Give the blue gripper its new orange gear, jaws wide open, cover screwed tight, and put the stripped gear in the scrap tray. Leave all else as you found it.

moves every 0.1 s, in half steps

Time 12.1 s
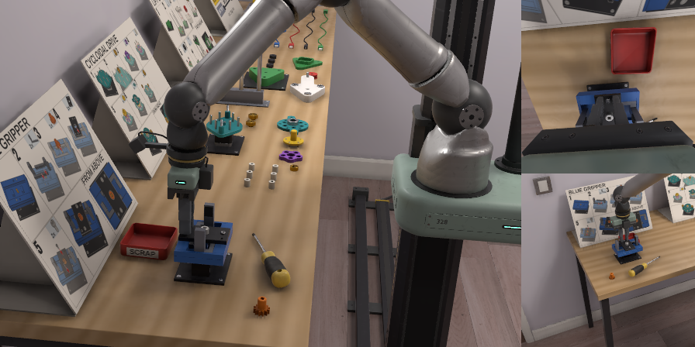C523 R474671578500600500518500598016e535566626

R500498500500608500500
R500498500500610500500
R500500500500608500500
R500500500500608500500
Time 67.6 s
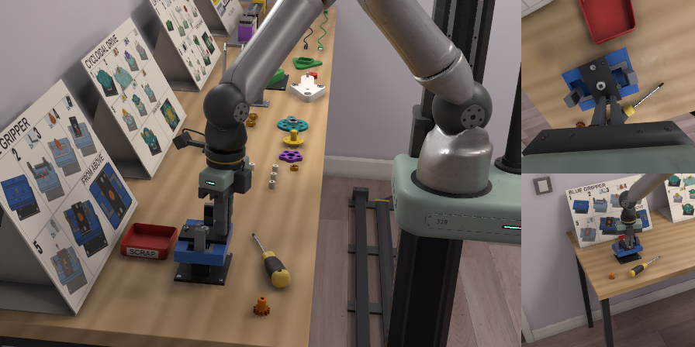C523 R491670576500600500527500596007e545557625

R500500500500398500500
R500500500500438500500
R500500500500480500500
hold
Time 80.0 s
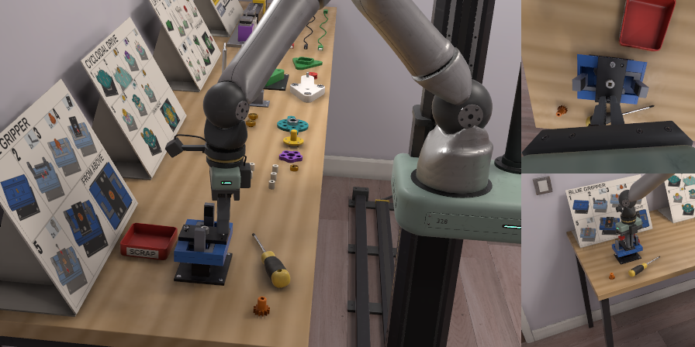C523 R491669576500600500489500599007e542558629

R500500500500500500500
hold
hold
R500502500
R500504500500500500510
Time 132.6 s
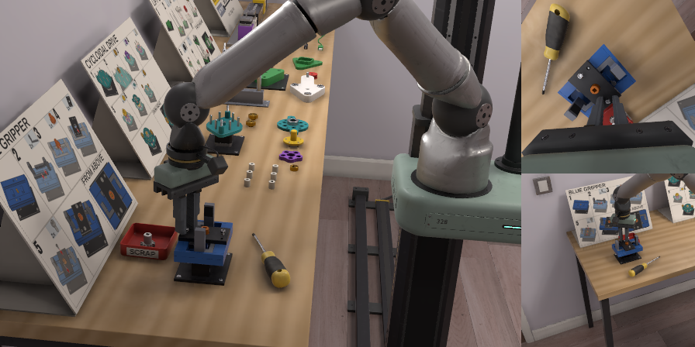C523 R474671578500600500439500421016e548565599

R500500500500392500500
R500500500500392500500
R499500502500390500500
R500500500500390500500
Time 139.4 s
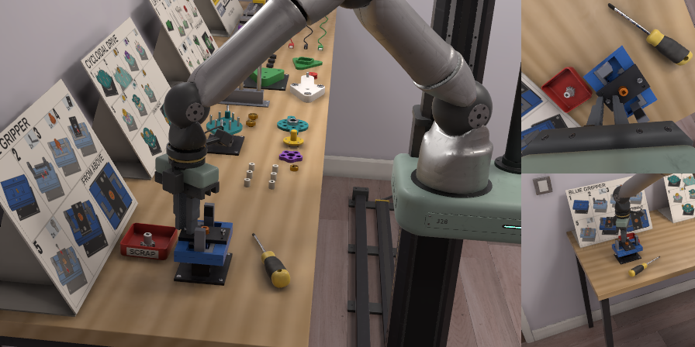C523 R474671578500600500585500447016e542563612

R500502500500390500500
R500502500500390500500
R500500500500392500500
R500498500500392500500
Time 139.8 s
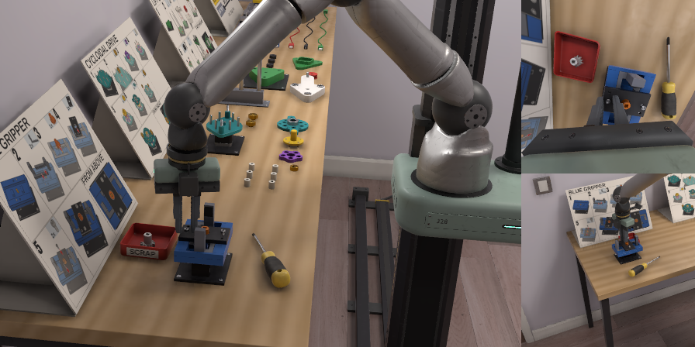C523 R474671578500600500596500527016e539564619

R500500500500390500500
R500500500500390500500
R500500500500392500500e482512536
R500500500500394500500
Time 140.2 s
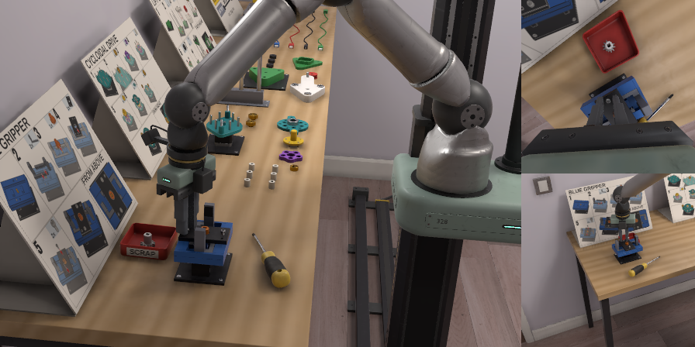C523 R474671577500600500553500585016e535566626

R499500502500408500500
R500500500500426500484
R500500500500456500500
R500500500500492500500
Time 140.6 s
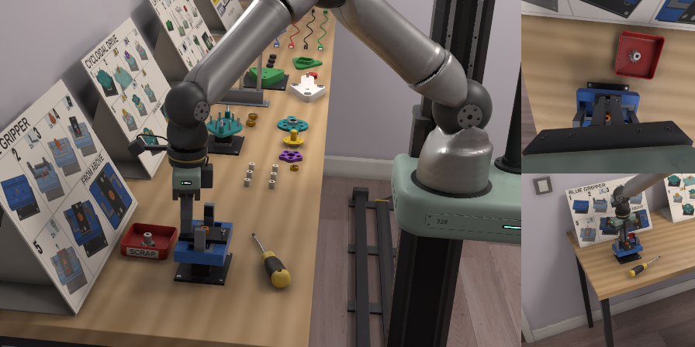C523 R474671578500600500490500600007e533568630

R500500500500544500500
R500500500500588500500
R500500500500606500500
R500500500500610500500
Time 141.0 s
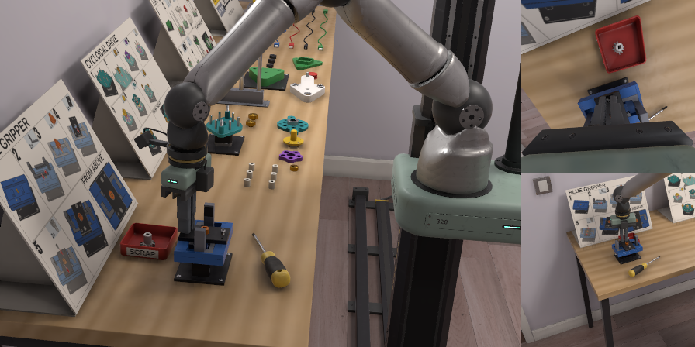C523 R474671578500600500543500590007e535566626

R500500500500610500500
R500500500500610500500
R500500500500610500500
R500502500500608500500
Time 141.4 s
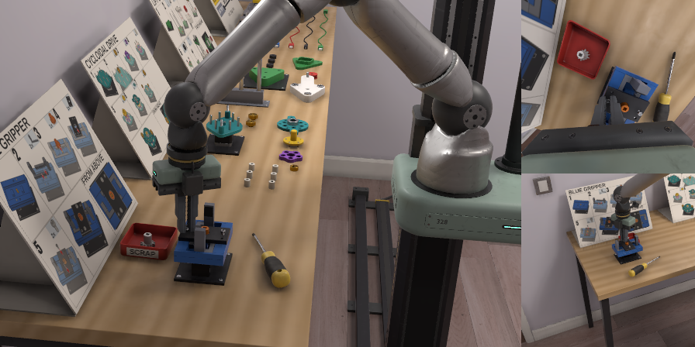C523 R474671578500600500596500528007e539564619

R500502500500608500500
R500502500501610498500
R500502500501610498500
R500502500500608500500e512498475
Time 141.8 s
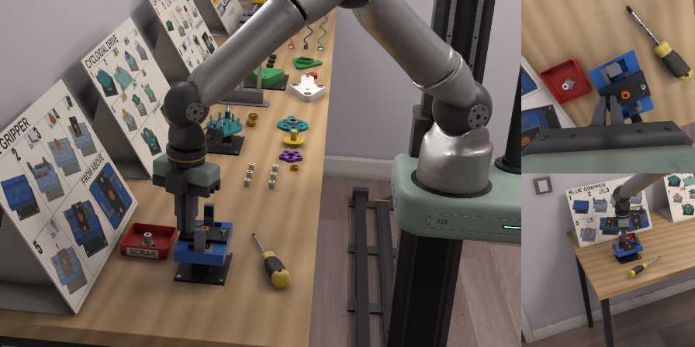C523 R474671578500600500585500448007e542563612

R500502500502610501500
R500502500500610500500
R500502500500610500500
R500502500500608500500
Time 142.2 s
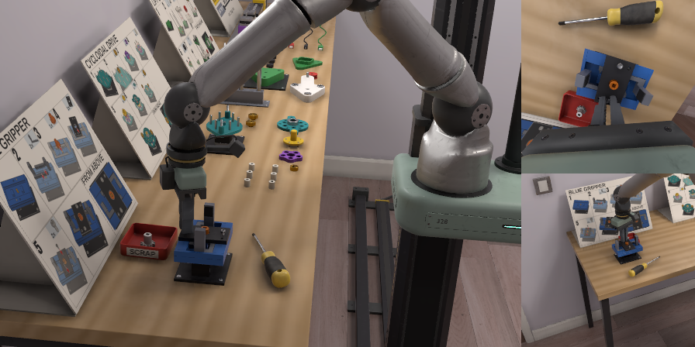C523 R474671578500600500518500402007e545563606

R500502500500608500500
R500502500500610500500
R500502500500610500500
R500502500501610498500
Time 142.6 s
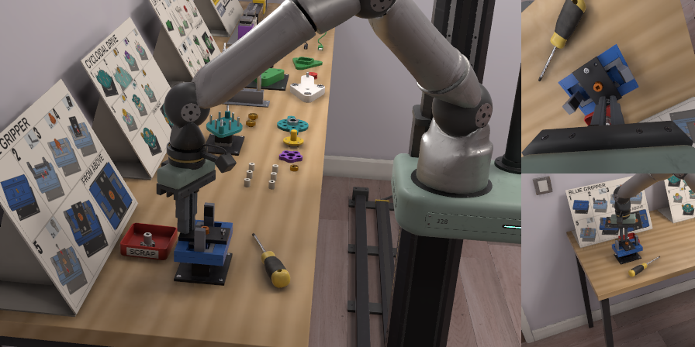C523 R474671578500600500439499421007e549565599

R500502500501608498500
R500502500502608501500
R500502500502610501500e513510473
R500502500500610500500
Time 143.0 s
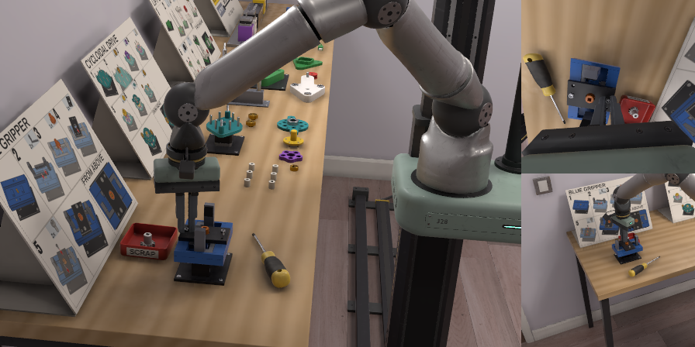C523 R474671578500600500402500482007e551567592

R500502500500608500500
R500502500500602500500
R500502500500564500500
R500502500502522501500
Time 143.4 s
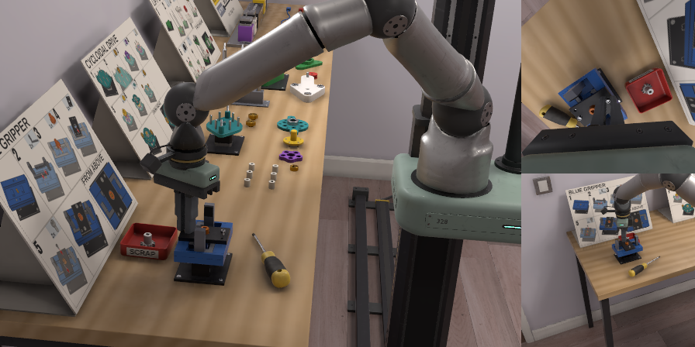C523 R474671578500600500418500557007e554569587

hold
R500502500500500500500
R500502500500500500510
R500502500500500500509
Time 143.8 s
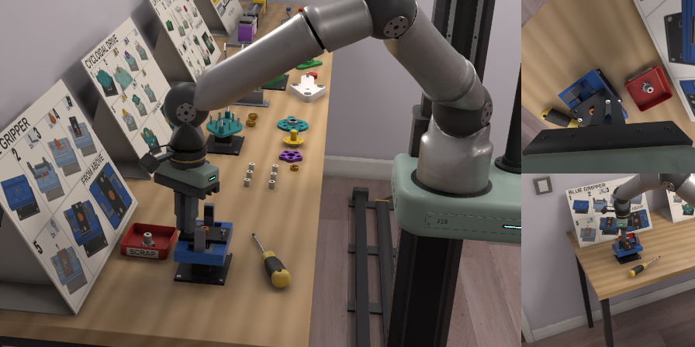C523 R474671578500600500419500558017e554570586

R500500500500492500500
R500496500500454500500
R500492500500412500500
R500486500500394500500
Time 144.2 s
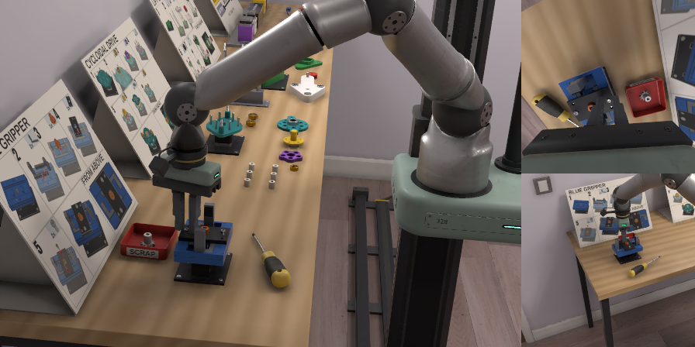C523 R474670578500600500404500527016e553568589

R500484500500392500500
R500484500498392499500
R502486501498390499500
R506490500500390500500
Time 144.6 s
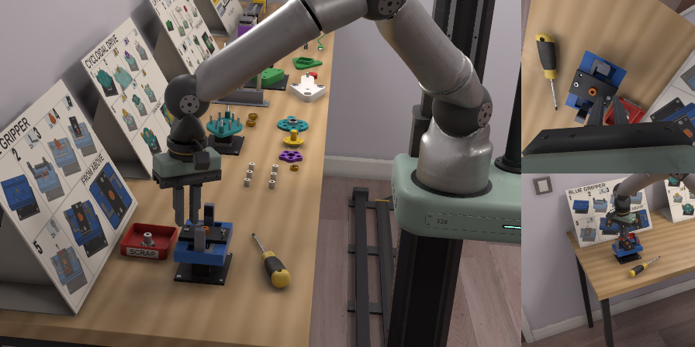C523 R475667578500600500416500446016e551564597

R511496498500392500500
R516500498500390500500
R522500500500390500500
R527498497500392500500
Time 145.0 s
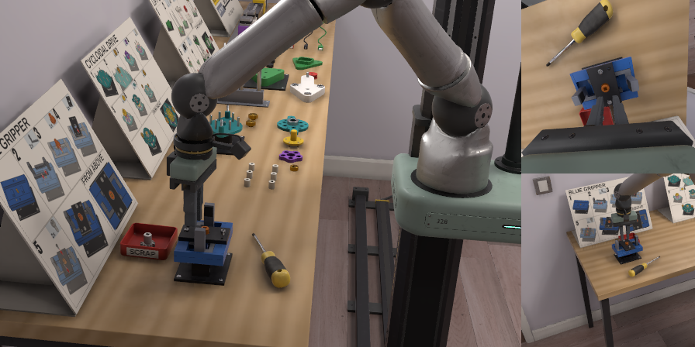C523 R477666577500600500473500404016e551560603

R529498498500392500500
R529498496500390500500
R531498497500390500500
R529498496501392498500
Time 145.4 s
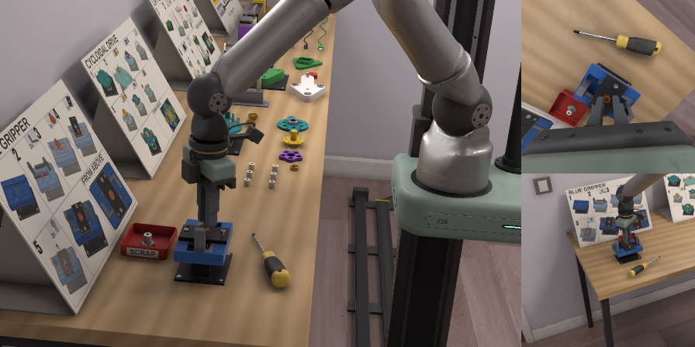C523 R484666577500600500554500416016e552556610

R527500497500392500500
R522500498500390500500e495492535
R520500499500390500500
R513502501500392500500
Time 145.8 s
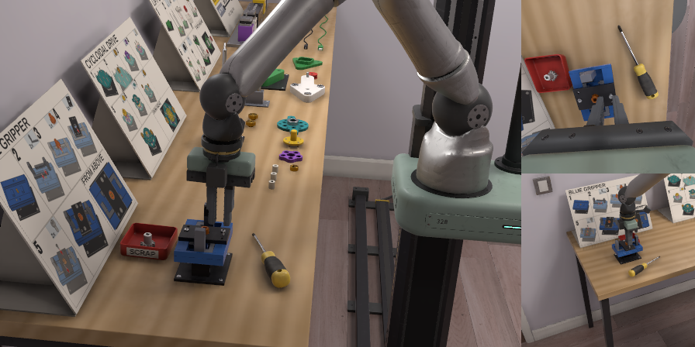C523 R489666576500600500599500483016e551554617

R509504499500392500500
R503508499500392500500
R500514500500390500500
R500516500500390500500
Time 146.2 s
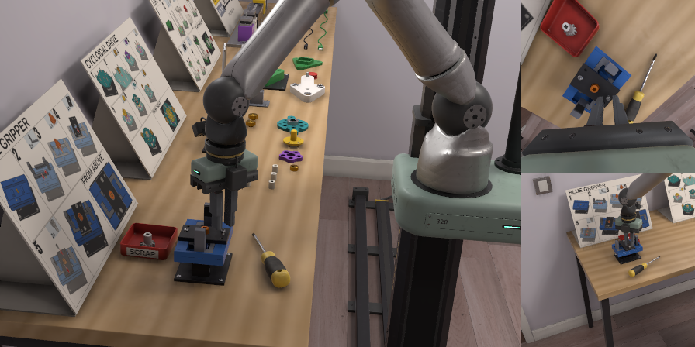C523 R491668576500600500572500570016e547556622

R500514500500390500500
R500510500500392500500
R500506500500400500500
R500504500500436500500
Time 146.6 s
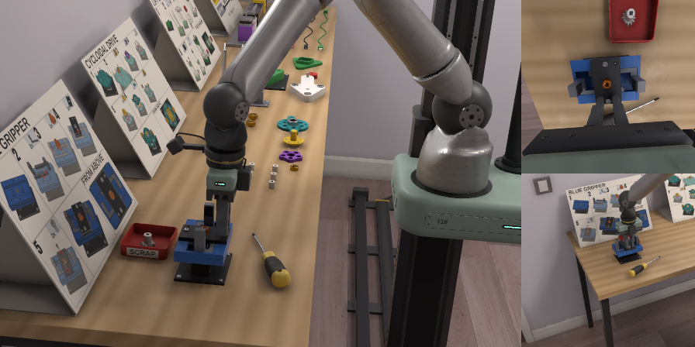C523 R491670576500600500499500600016e543558628

hold
hold
hold
R500500500500500500484
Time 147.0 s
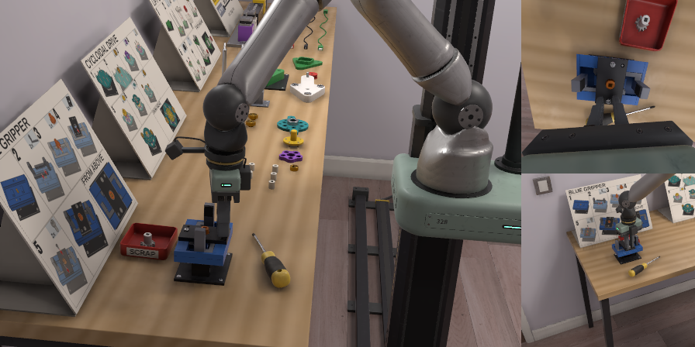C523 R491670576500600500489500599016e542559629

hold
hold
hold
R500500500500526500500
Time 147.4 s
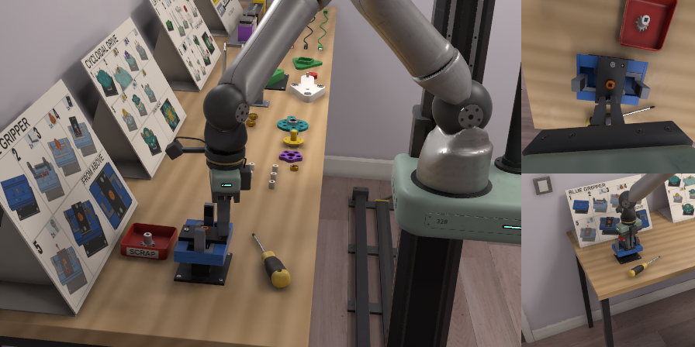C523 R491670576500600500492500600008e542559629

R500500500500570500500
R500500500500600500500
R500500500500608500500
R500500500500608500500
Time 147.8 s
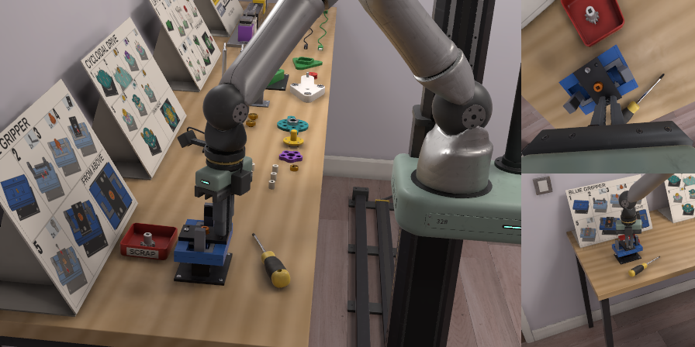C523 R491670576500600500561500579008e545557623

R500500500500610500500e514494475
R500500500500610500500
R500500500500608500500
R500500500500608500500
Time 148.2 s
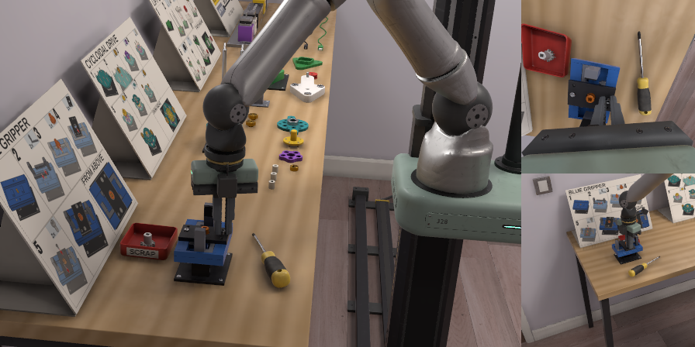C523 R491670576500600500600500508008e549556617

R500500500500610500500
R500500500500610500500
R500500500500610500500
R500500500501610498500
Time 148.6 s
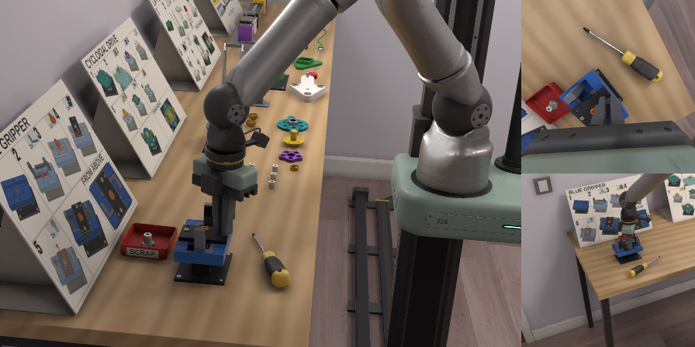C523 R491670576500600500572500431008e553555611

R500500500501608498500
R500500500500608500500
R500500500502610501500
R500500500502610501500
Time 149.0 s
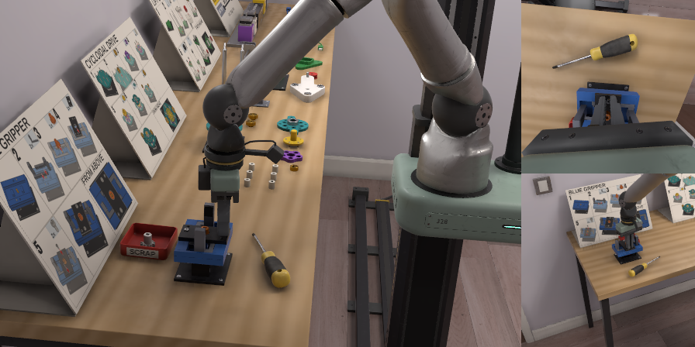C523 R491670576500600500508500400008e556556604

R500500500500608500500
R500500500500608500500
R500500500500610500500e514506475
R500500500500610500500
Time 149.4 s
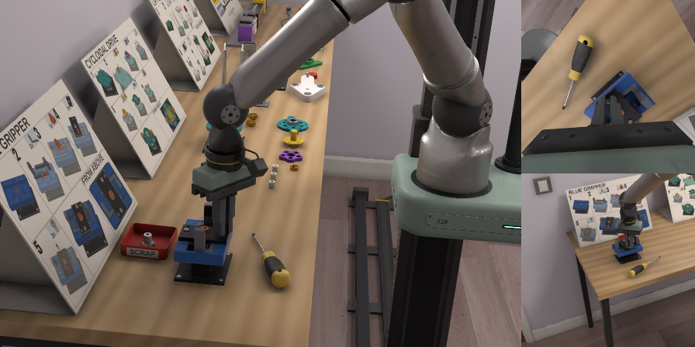C523 R491670576500600500424500435008e560557598

R500500500500608500500
R500500500502610501500
R500500500502610501500
R500500500500608500500
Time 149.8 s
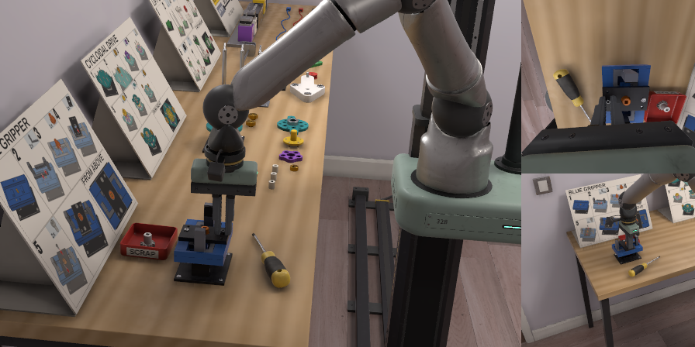C523 R491670576500600500401500513008e563559590

R500500500500608500500
R500500500500584500500
R500500500500540500500
hold
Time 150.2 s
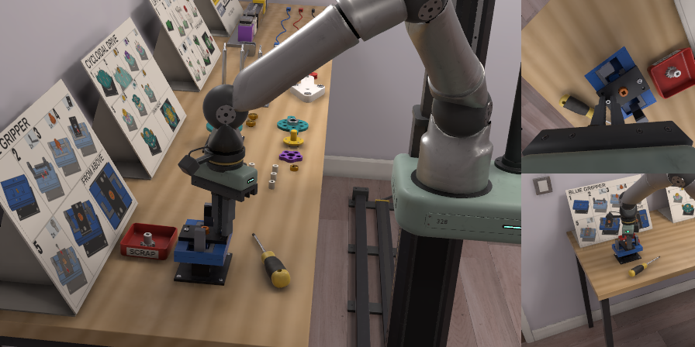C523 R491670576500600500419500558008e566562585

hold
R500500500500484500510
R500500500500464500508
R500500500500432500500
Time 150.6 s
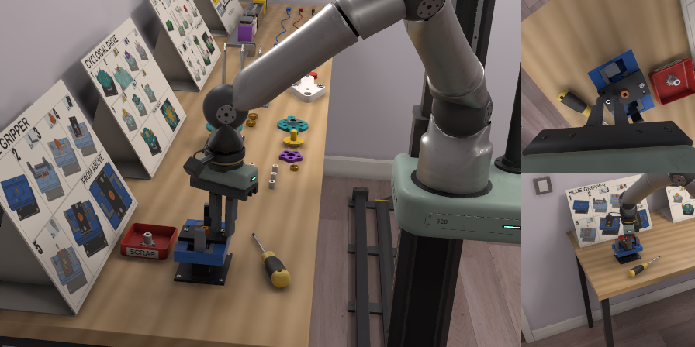C523 R491670576500600500409500541016e565561586

R500500500500404500500
R500500500500394500500
R500500500500392500500
R500500500500390500500
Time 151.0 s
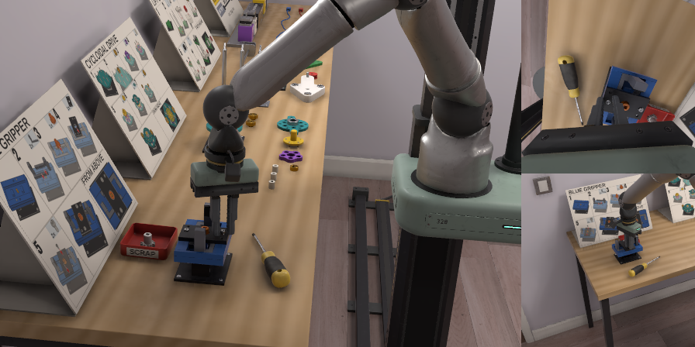C523 R491671576500600500404500472016e562559593

R500500500500390500500
R502500501500390500500
R500500500500392500500
R500498500500392500500
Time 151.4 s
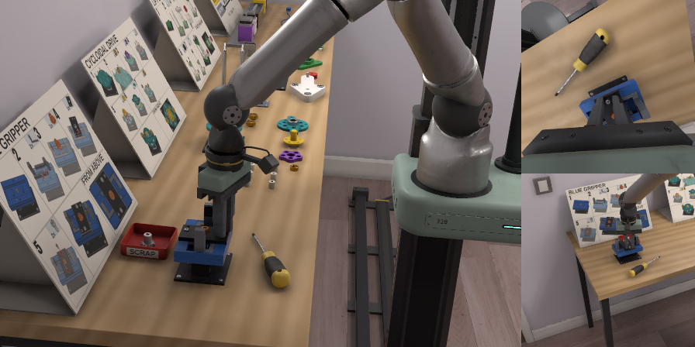C523 R491670576500600500466500406016e559556599

R500500500500390500500
R500500500500390500500
R500500500501392498500e479496537
R500500500501392498500
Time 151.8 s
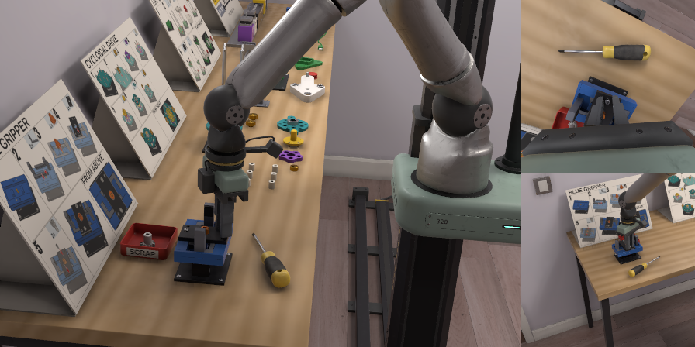C523 R491670576500600500547500412016e555555607

R499500502498390499500
R500500500498390499500
R500500500500392500500
R500500500500392500500
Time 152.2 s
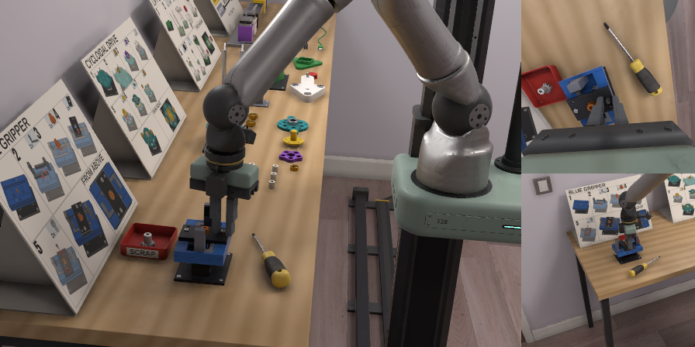C523 R491670576500600500594500466016e551555613

R500500500500392500500
R500500500500390500500
R500500500500390500500
R500500500500392500500
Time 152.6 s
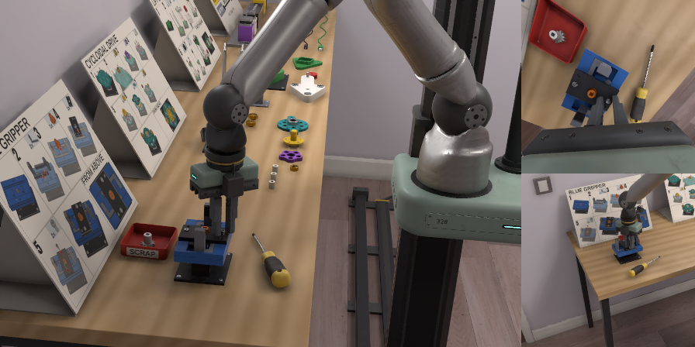C523 R491670576500600500583500556016e547556620

R500500500500392500500
R500500500500390500500
R500500500500394500500
R500500500498408499500
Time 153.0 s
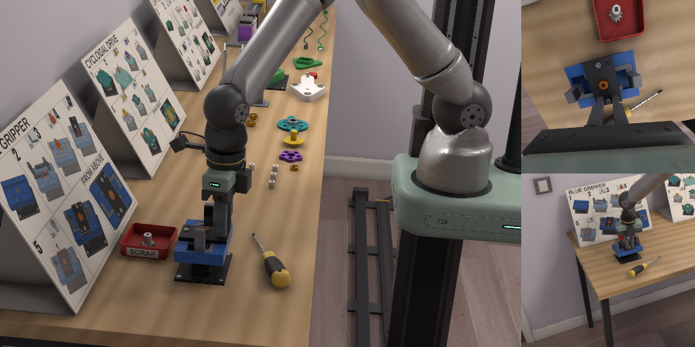C523 R491670576500600500517500599016e544558626

R500500500498426499484
R499500502500458500500
R500500500500492500500
R500500500500544500500
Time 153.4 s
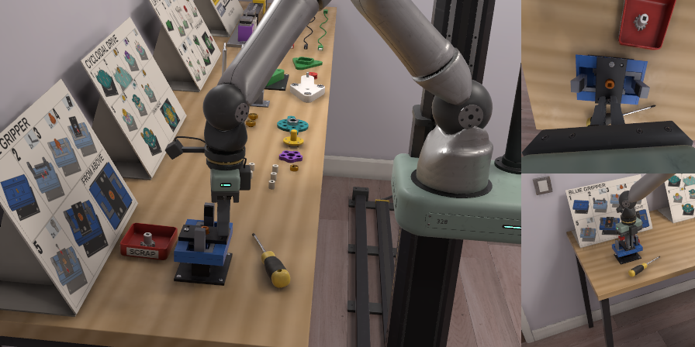C523 R491670576500600500491500600008e542559629

R500500500500588500500
R500502500500606500500
R500500500500610500500
R500502500502610501500e515494473
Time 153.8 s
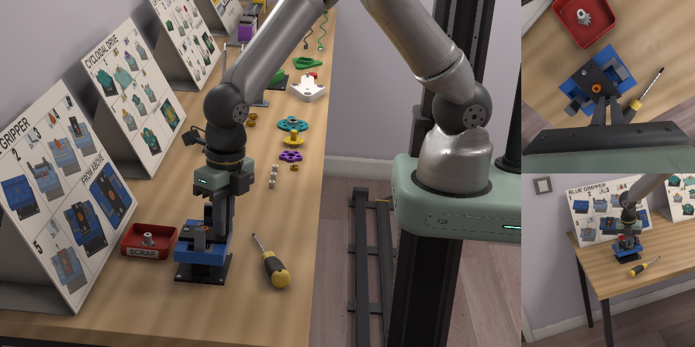C523 R491670576500600500569500572008e546557623

R500502500502608501500
R500502500500610500500
R500502500500610500500
R500502500500610500500
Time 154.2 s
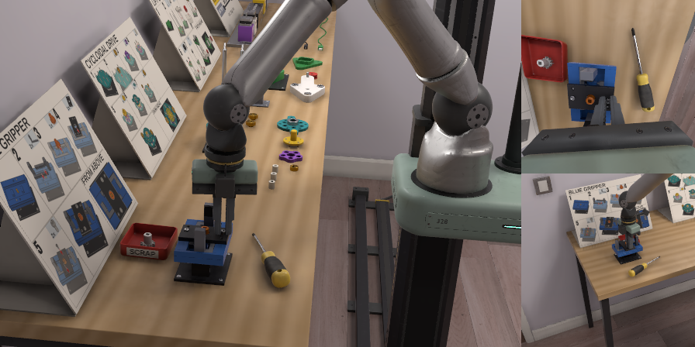C523 R491670576500600500600500497008e549556617

R500502500500608500500
R500502500500608500500
R500502500500610500500
R500502500500610500500
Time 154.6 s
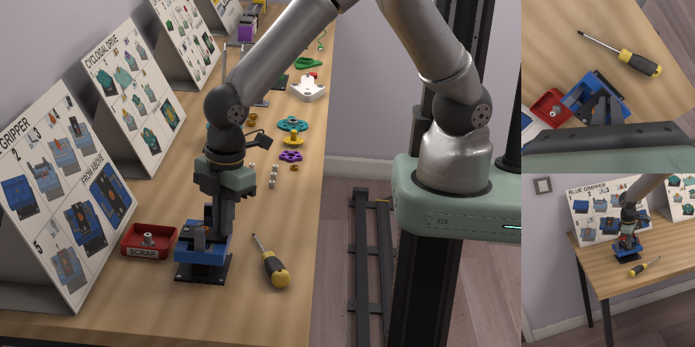C523 R491670576500600500565500424008e553555610

R500502500500608500500
R500502500500608500500
R500502500500610500500
R500502500500610500500
